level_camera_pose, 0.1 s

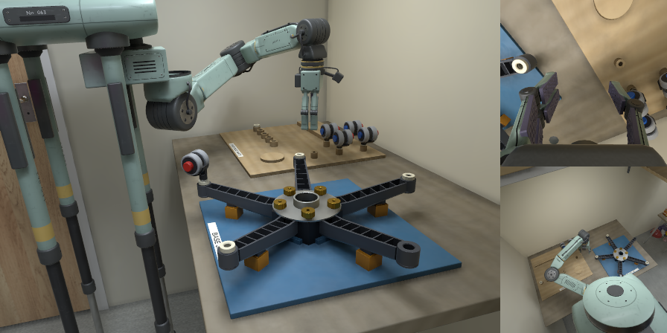R 165 261 1054, -1 100 1, 30 -1 95, 72. Base. Camera 419, -2 35 94, 100 6 0
R541565514499600501530499595072 B500500500

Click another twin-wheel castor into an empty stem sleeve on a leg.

R554569523499600502507498600072
